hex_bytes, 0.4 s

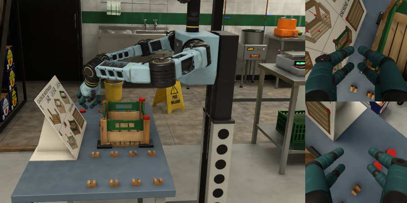R -354 544 1791, -34 85 -41, -75 1 66, 45, tips 19 -30 131, 19 31 131, -19 31 131, -19 -31 131. L -275 465 1418, -23 83 50, 90 0 43, 6, tips 19 11 131, 19 -11 131, -19 -11 131, -19 11 131. Base. Camera 665, 1 30 95, 100 -2 0

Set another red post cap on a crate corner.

6CFA9499D6FC8089B2990800800800800800800800800800800800800800800800800800800F33800800800800800800800800800800800800800800800
